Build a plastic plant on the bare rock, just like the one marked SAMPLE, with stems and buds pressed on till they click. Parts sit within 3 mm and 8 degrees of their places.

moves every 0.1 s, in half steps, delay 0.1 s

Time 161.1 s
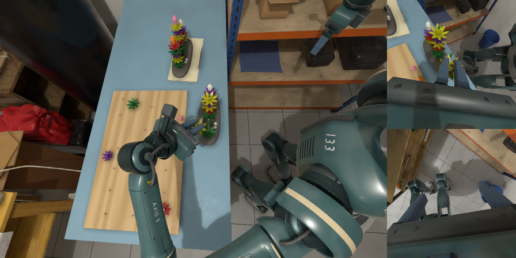C570 R602622368501600500573500568110e676571364 L494617297553564555572500431012e482611200

L527502530
L531502535
L527502530
L521506521
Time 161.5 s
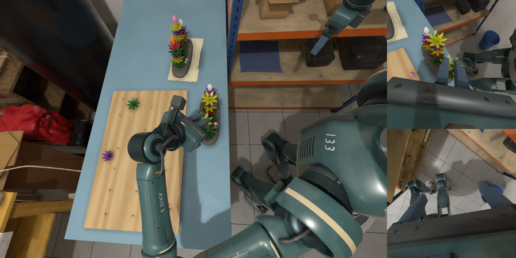C570 R602622368501600500573500568110e676571364 L499617303553564555572500431012e480611203

L514510511
L508512506
L505512503
L502516501
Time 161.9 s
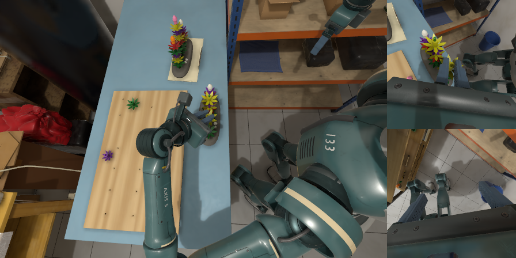C570 R602622368501600500573500568110e676571364 L502619305553564556572500431012e479611205

L500516500
L500510500
L500504500
hold
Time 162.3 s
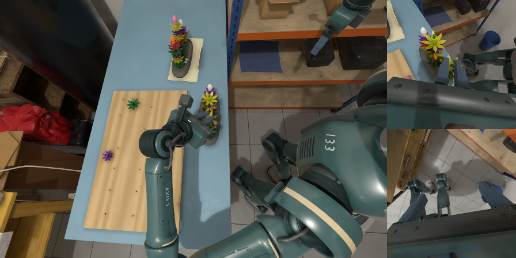C570 R602622368501600500573500568110e676571364 L502622305553564555572500431012e479612205

hold
L500520500
L500542500
L500566500
L500578500
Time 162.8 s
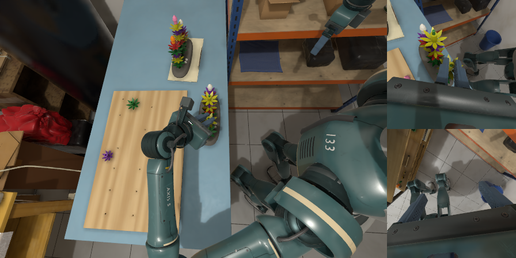C570 R602622368501600500573500568110e676571364 L502626306553564555572500431012e480613204

L500580500
L499570498
L499552498
L500534500
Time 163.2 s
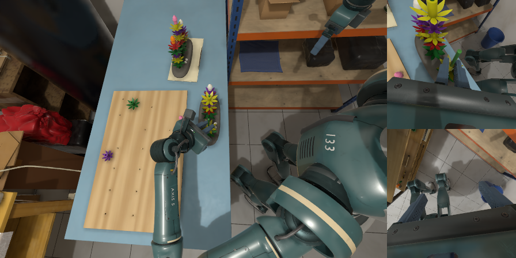C570 R602622368501600500573500568110e676571364 L502642306553564555572500431012e481616201

L500518500
hold
hold
hold
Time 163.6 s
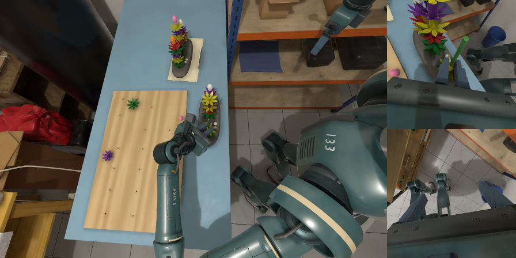C570 R602622368501600500573500568110e676571364 L502646305553564556572500431012e481617201

L500502500498500501518
hold
L500500500500500500500
hold
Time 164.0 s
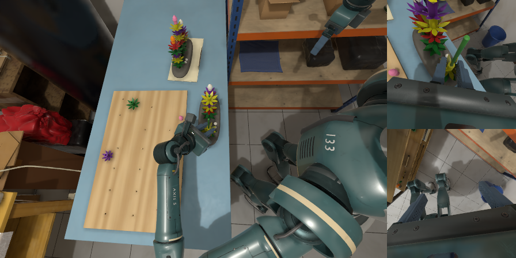C570 R602622368501600500573500568110e676571364 L502647305553564555572500431026e481617201

L494492493
L482478480
L465464464
L449454452
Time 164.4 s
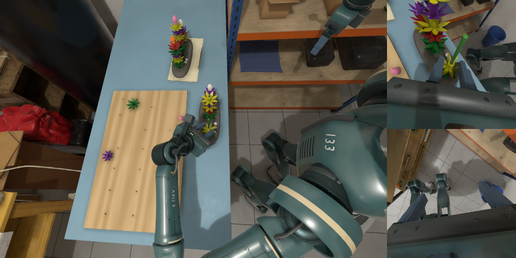C570 R602622368501600500573500568110e676571364 L500645304553564555572500431030e482616199

L430462452500498500500
L412484461500494500500
L400504471500488500500
L394514479500482500500
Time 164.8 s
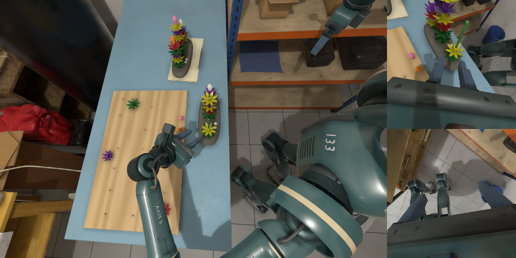C570 R602622368501600500573500568110e676571364 L486638294552564557574500432030e485614194

L395518483500476500500
L396520485500470500500
L398520486498466501500
L400520485498462501500
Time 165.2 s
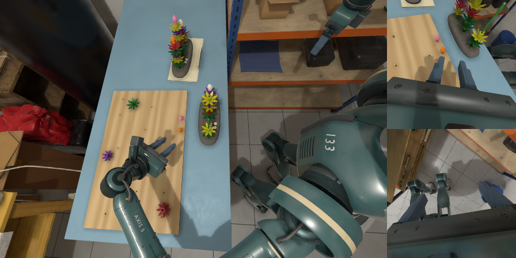C570 R602622368501600500573500568110e676571364 L464641290542564565584500445030e485615194

L406518486501462502500
L408516485501460502500
L415516487498462501500
L419514488498462501500
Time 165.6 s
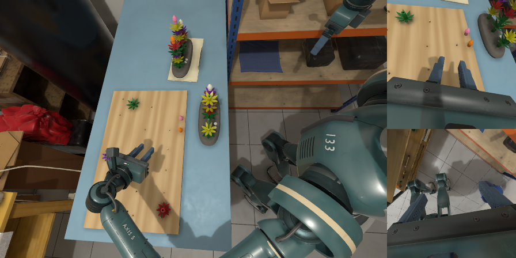C570 R602622368501600500573500568110e676571364 L444645287523564573595500470030e485615194

L424514489500462500500
L426512488501460502500e499494498
L430514487501460502500
L434510488500462500500
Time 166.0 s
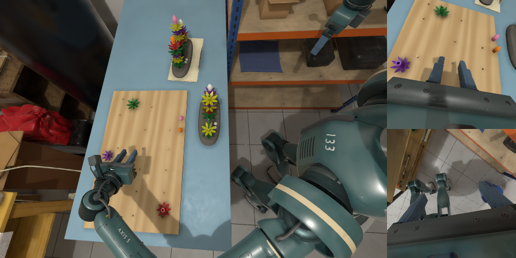C570 R602622368501600500573500568110e676571364 L428648284502564577600500497030e484615195

L438514489498462501500
L439510491500462500500
L441510490501462502500
L443510490500460500500
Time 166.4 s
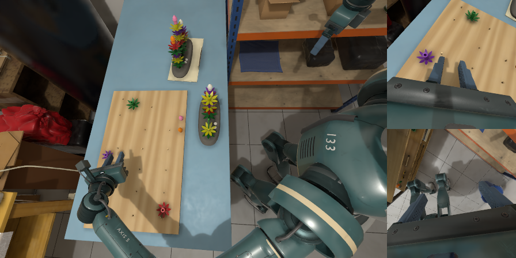C570 R602622368501600500573500568110e676570364 L414650282481564574597500525030e484615196

L450510492498462501500
L456508492498466501500
L467504493501476502500
L482502495501488502500
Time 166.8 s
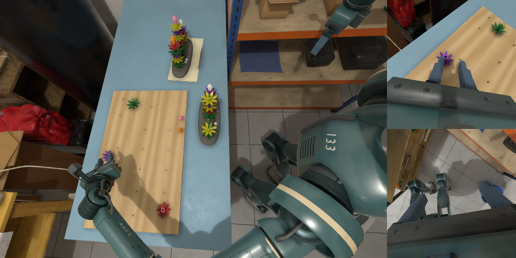C570 R602622368501600500573500568110e676570364 L403652280462565566587500549030e483616197

L493502498500496500500
hold
hold
hold
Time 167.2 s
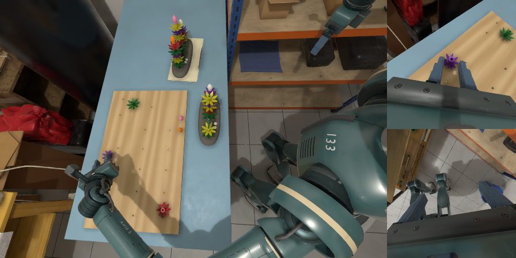C570 R602622368501600500573500568110e676570364 L401652279459564564584500554030e483616198

L496512514
L490526524
L489534526
L489530520
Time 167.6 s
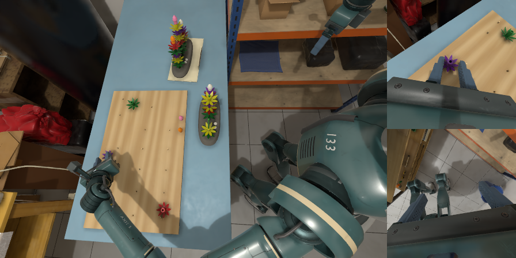C570 R602622368501600500573500568110e676570364 L399656283459564565584500554030e481617200

L490526515e492500517
L493522512e494500514
hold
L499504502
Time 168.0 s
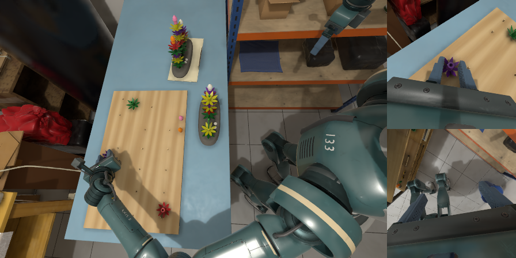C570 R602622369501600500573500568110e676571364 L398661286459564565584500554030e480618204

hold
L500500500500498500470
hold
L500500500500500500500
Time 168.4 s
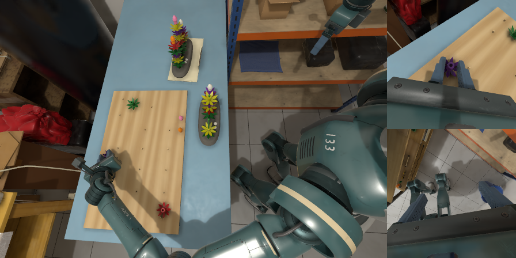C570 R602622368501600500573500568110e676571364 L398661286458564564584500555021e479618205

hold
hold
L500500500
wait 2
L500474500
L506450500500502500500
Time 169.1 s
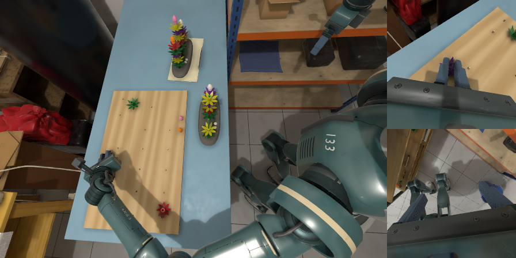C570 R602622368501600500573500568110e676571364 L398661286458564564584500554013e479618205

L530434504500512500500
L554436507500522500500
L576446511500530500500
L591458513500536500500
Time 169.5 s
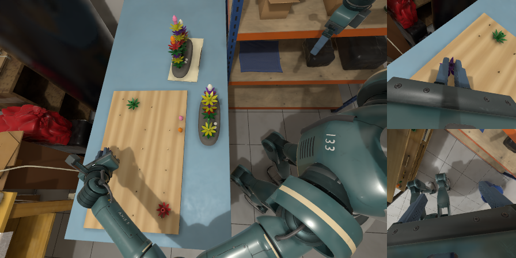C570 R602622368501600500573500568110e676571364 L403649287463564567588500548013e481615201

L600466515500540500500
L600468513501540498500
L598468513501540498500
L598468513500540500500
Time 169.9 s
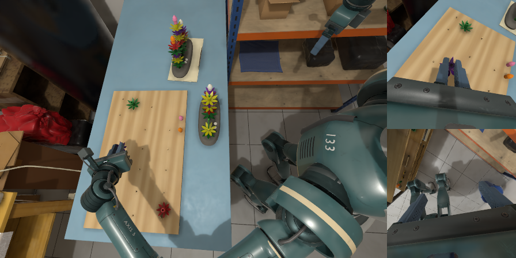C570 R602622368501600500573500568110e676571364 L423641289482564575597500523013e485613194

L600468515500540500500
L600466513499540498500
L598466513499540498500
L598466513501540498500
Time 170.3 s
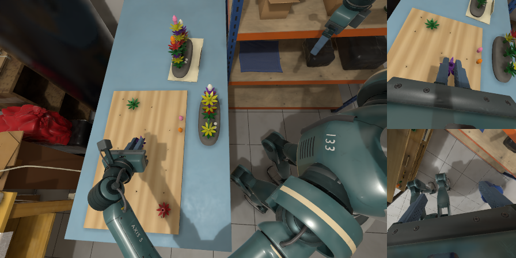C570 R602622368501600500573500568110e676571364 L444634292503565576600500495013e486612191

L598468513501540498500
L599468511500540500500
L600468513500540500500
L598466513500540500500
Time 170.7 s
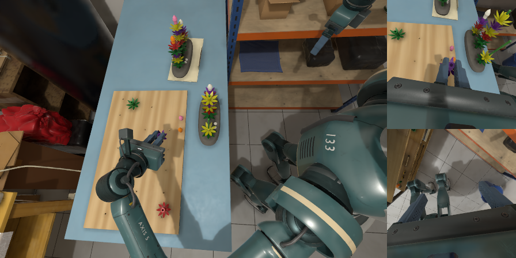C570 R602622368501600500573500568110e676571364 L464627294525564572594500467013e486612192

L598466513499540498500
L597468511499538498500
Re500502500 L586472510502534499500e484492525
L571476508502530499500
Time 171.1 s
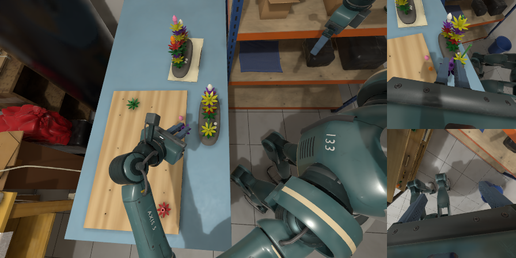C570 R602622368501600500573500568110e676571364 L485621297544565562581500442013e483612197

L545484504500520500500
L517494501
hold
L500500500
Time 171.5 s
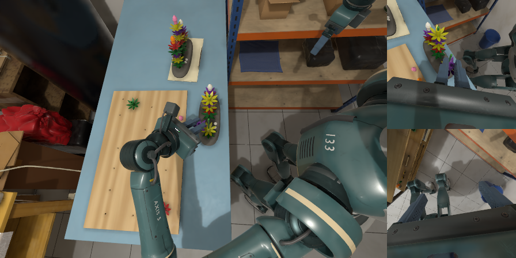C570 R602622368501600500573500568110e676571364 L495617298553565555572500431013e481611200

hold
hold
L512500513
L524502526
L528502531
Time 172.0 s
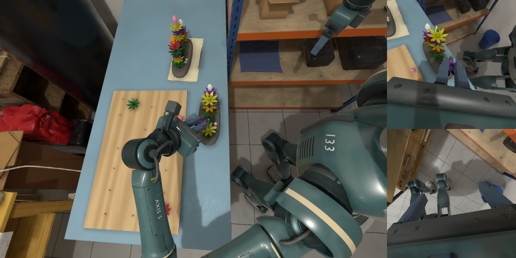C570 R602622368501600500573500568110e676571364 L497617300553565555572500431013e481611201

L524502526
L518504520
L512508511
L506512507
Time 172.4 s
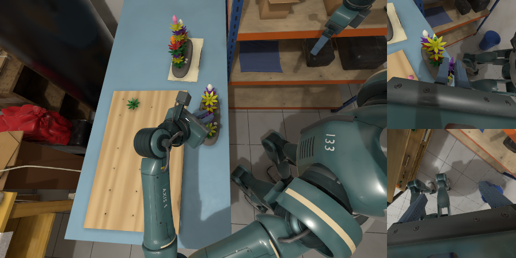C570 R602622368501600500573500568110e676571364 L501618305553565555572500431013e479611205

L505514503
L502514501
L500514500
L500510500
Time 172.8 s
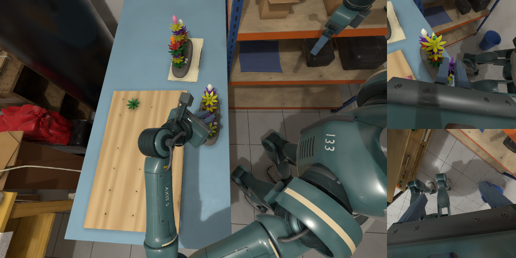C570 R602622368501600500573500568110e676571364 L502621305553564555572500431013e479611205

L500506500
hold
hold
L500516500
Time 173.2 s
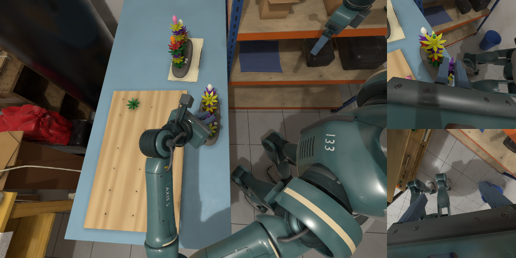C570 R602622368501600500573500568110e676571364 L502622306553565555572500431013e479612205

L500534500
L499550498
L499558498
L500558500
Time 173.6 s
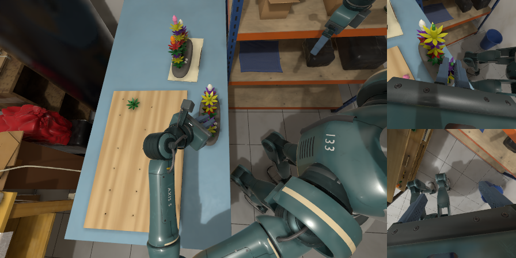C570 R602622368501600500573500568110e676571364 L502630305553565555572500431013e480613203

L500552500
L500540500
L500526500
hold
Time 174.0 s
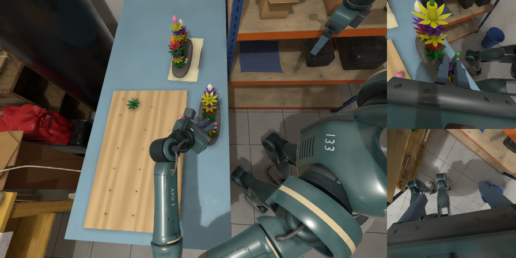C570 R602622368501600500573500568110e676571364 L502639306553564555572500431013e481615201

L500504500
hold
hold
L500502500499500498517
hold
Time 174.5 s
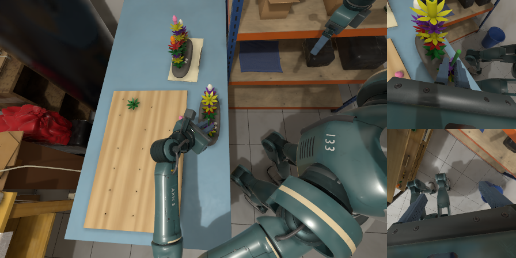C570 R602622368501600500573500568110e676571364 L502640306553564555572501431013e481616201

hold
hold
hold
hold
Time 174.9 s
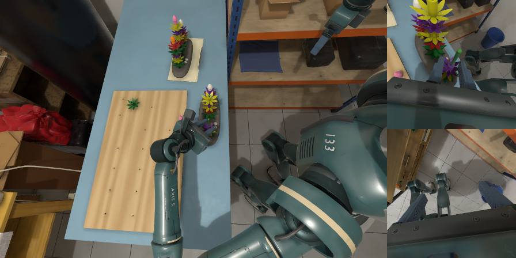C570 R602622368501600500573500568110e676571364 L502641306553564555572500431030e481616201

L494492493
L482480480
L467466466
L454456455
L442462467500492500500
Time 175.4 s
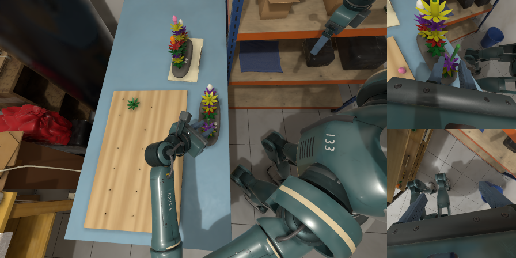C570 R602622368501600500573500568110e676571364 L498637302553564555572500431030e482615199

L433482492500478500500
L428502519500468500500
L432514532500464500500
L436520539500464500500
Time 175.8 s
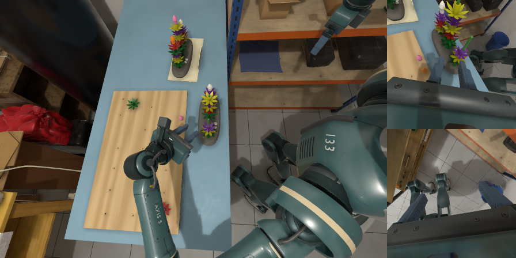C570 R602622368501600500573500568110e676571364 L485632299545564562581500441030e484613196

L439522541500464500500e491500513
L438522539498464501500e490498515
L438518539499462502500
L438520539501462502500
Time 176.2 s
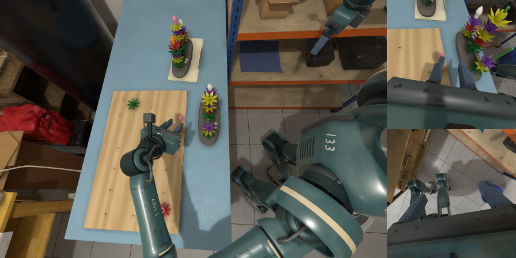C570 R602622368501600500573500568110e676571364 L472636307528564571593499464030e482614199

L438520539501464502500
L438520539500464500500
L438518539500462500500
L438520539501462502500
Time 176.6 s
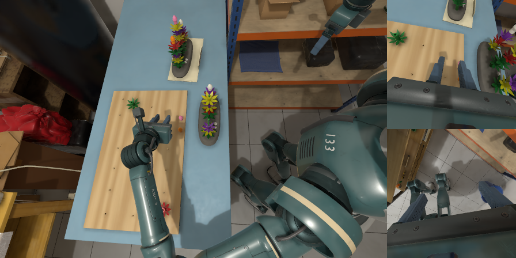C570 R602622368501600500573500568110e676571364 L459640315508564576599500489030e480615204

L438520539501464502500
L438520537500464500500
L438518537500464500500
L438518537501462502500e485498550
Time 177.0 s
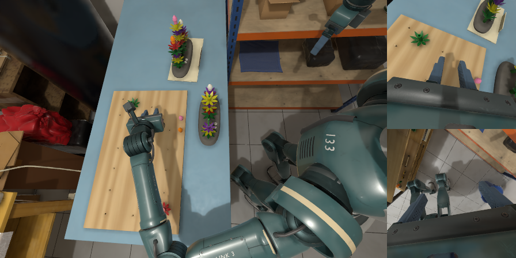C570 R602622368501600500573500568110e676571364 L446644323488564576599499516030e477616211

L438520537501462502500e487496550
L438520537500464500500
L438520537498464501500
L442518536498464501500
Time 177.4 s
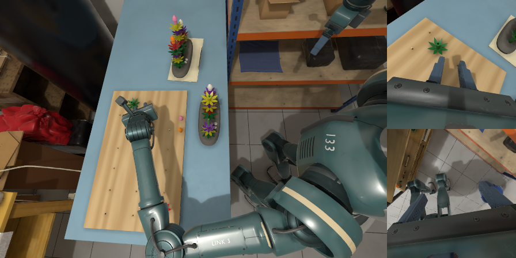C570 R602622368501600500573500568110e676571364 L433649331469564570591499541030e474616222

L447516532501468502500
L461512522501476502500
L478508511500486500500
L492504502
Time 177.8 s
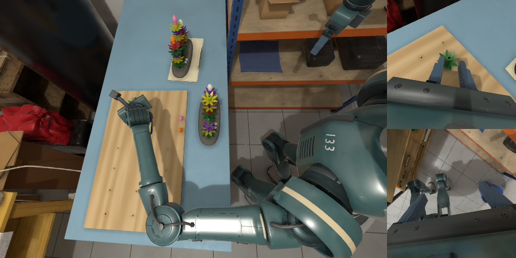C570 R602622368501600500573500568110e676571364 L422652338454564562580500560030e473618234

L498502501
hold
hold
hold
L494514508
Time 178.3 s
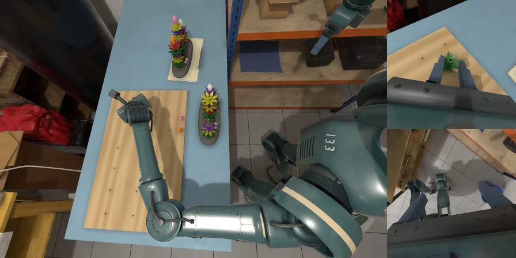C570 R602622368501600500573500568110e676571364 L421652338453564560579500562030e473618235

L489528518
L487536520
L489528518
L489524514
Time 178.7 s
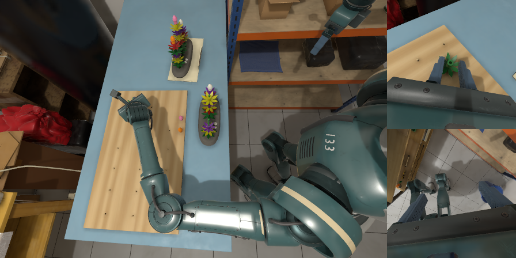C570 R602622368501600500573500568110e676571364 L419658342453564560579500562030e473620239

L491520511
L495512506
hold
L500500500
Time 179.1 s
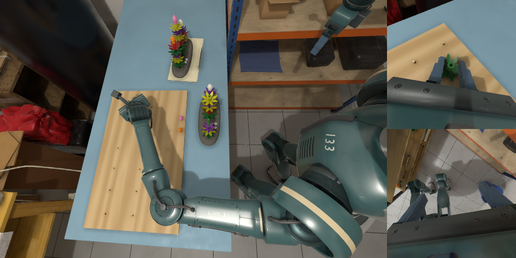C570 R602622368501600500573500568110e676571364 L417661343453564560579500562030e474622242

L500500500500500500470
hold
hold
hold
hold
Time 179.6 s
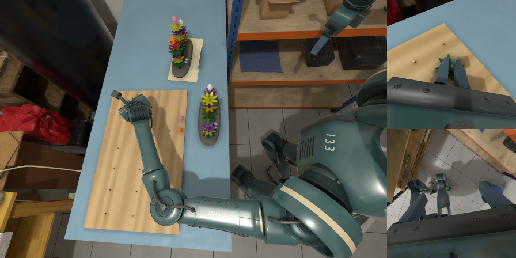C570 R602622368501600500573500568110e676571364 L417661343453564560579500562013e474622242

hold
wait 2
L500476500
L503452497500502500500
L521436488500512500500
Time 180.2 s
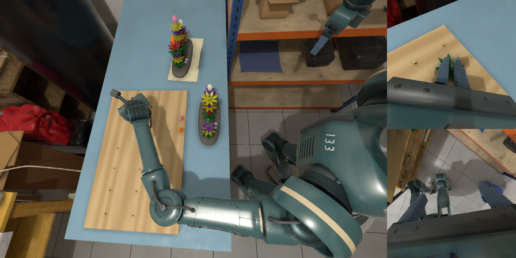C570 R602622368501600500573500568110e676571364 L417658343453564561579500562012e474621242

L539438476498522501500
L555446467500530500500
L566460462500536500500
L569468459500538500500
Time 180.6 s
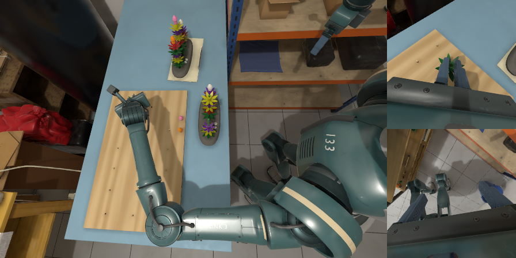C570 R602622368501600500573500568110e676571364 L426646338463564567588500548012e473617233

L569470459499538498500e508488435
L571472458499538498500e510488441
L571472458499538498500
L571472458499538498500
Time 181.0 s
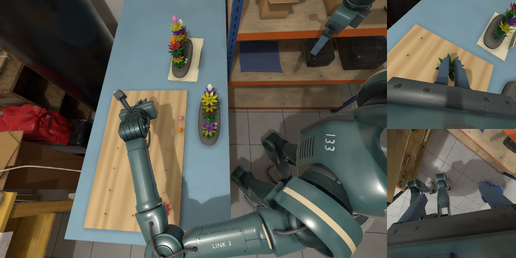C570 R602622368501600500573500568110e676571364 L441639329482564574597501523012e475615219

L571472458499540498500
L569470459500540500500
L569470459500538500500
L571470456499538498500
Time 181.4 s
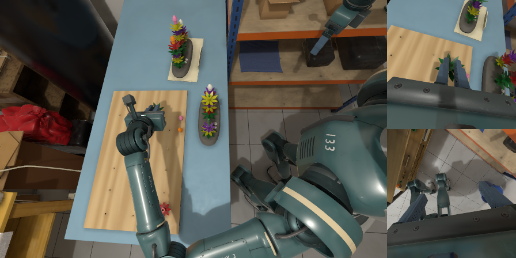C570 R602622368501600500573500568110e676571364 L455633320503564576600501496012e477614210

L571472456499540498500
L571472456501540498500
L571472458501538498500
L571470456500538500500
